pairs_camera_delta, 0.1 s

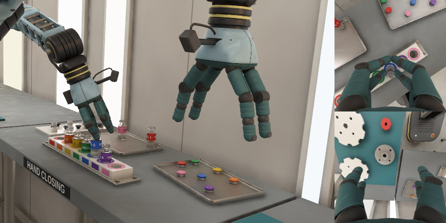R 77 13 609, -7 98 18, -70 -18 69, 112, tips 19 -66 131, 19 66 131, -19 66 131, -19 -66 131. L -156 46 1012, 37 90 22, 12 19 -97, 0, tips 19 9 128, 19 -5 127, -19 -15 130, -19 15 130. Base. Camera 332, 7 -98 -18

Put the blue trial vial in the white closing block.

R: position x=+0 y=+0 z=+0 rotation rx=+0.0 ry=+0.0 rz=-0.1 | L: position x=-1 y=+13 z=+3 thumb thumb_x=+0 thumb_y=+0 thumb_z=+0 index index_x=+0 index_y=+1 index_z=-1 middle middle_x=+0 middle_y=+11 middle_z=-4 ring ring_x=+0 ring_y=-11 ring_z=-5 | base forward=+0 left=+0 turn_left=+0.0
